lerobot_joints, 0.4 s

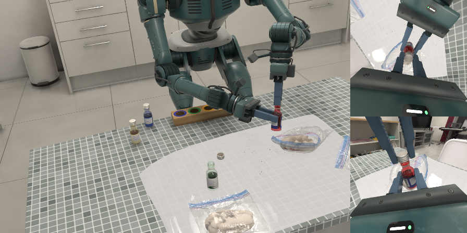R joints 27 -1 -27 69 -109 27 -77, 613 69 98, 65 74 -16, 75 -60 26, 30. L joints 58 10 -41 71 41 -96 98, 603 79 151, 23 -15 -96, -84 46 -28, 23. Torso joints 176. Base. Camera 1654 -372 745, -87 10 -48, 18 98 -11
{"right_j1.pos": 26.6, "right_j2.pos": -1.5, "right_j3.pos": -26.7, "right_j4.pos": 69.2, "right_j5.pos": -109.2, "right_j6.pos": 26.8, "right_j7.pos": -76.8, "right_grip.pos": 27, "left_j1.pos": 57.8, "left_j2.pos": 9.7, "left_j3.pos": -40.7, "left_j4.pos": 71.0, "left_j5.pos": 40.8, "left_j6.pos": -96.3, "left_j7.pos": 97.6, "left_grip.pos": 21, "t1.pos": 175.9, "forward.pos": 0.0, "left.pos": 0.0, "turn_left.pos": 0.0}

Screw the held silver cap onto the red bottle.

{"right_j1.pos": 26.6, "right_j2.pos": -1.5, "right_j3.pos": -26.7, "right_j4.pos": 69.2, "right_j5.pos": -109.0, "right_j6.pos": 26.8, "right_j7.pos": -76.8, "right_grip.pos": 0, "left_j1.pos": 60.0, "left_j2.pos": 12.0, "left_j3.pos": -45.9, "left_j4.pos": 70.6, "left_j5.pos": 45.7, "left_j6.pos": -93.6, "left_j7.pos": 67.3, "left_grip.pos": 0, "t1.pos": 176.0, "forward.pos": 0.0, "left.pos": 0.0, "turn_left.pos": 0.0}
